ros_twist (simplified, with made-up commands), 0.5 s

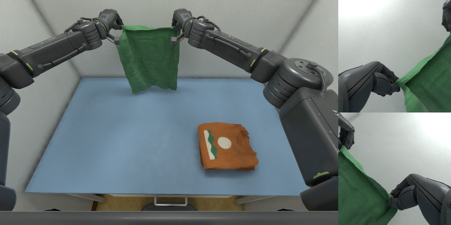R 781 -23 1198, 66 24 -71, 67 24 71, 0, tips 12 32 105, 18 43 106, 4 42 106, -10 38 102, -23 40 92. L 781 203 1198, 69 -15 -71, -69 15 -71, 0, tips 10 -35 105, 21 -38 104, 2 -43 106, -11 -38 103, -23 -39 92. Base. Head 0 54. Camera 129 1 1499, 58 0 -82, 0 -100 0

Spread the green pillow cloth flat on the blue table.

right_twist: {linear: {x: -0.049, y: 0.000, z: -0.055}, angular: {x: 0.02, y: 0.00, z: 0.00}}
right_gripper: {position: 0.000}
right_thumb: {thumb_x: 0.000, thumb_y: 0.000, thumb_z: 0.000}
right_index: {index_x: 0.000, index_y: 0.000, index_z: 0.000}
right_middle: {middle_x: 0.000, middle_y: 0.000, middle_z: 0.000}
right_ring: {ring_x: 0.000, ring_y: 0.000, ring_z: 0.000}
right_little: {little_x: 0.000, little_y: 0.000, little_z: 0.000}
left_twist: {linear: {x: -0.049, y: 0.002, z: -0.054}, angular: {x: 0.00, y: 0.00, z: 0.00}}
left_gripper: {position: 0.000}
left_thumb: {thumb_x: 0.000, thumb_y: 0.000, thumb_z: 0.000}
left_index: {index_x: 0.000, index_y: 0.000, index_z: 0.000}
left_middle: {middle_x: 0.000, middle_y: 0.000, middle_z: 0.000}
left_ring: {ring_x: 0.000, ring_y: 0.000, ring_z: 0.000}
left_little: {little_x: 0.000, little_y: 0.000, little_z: 0.000}
cmd_vel: {linear: {x: 0.000, y: 0.000}, angular: {z: 0.000}}
head: {pan: 0.00, tilt: 0.00}
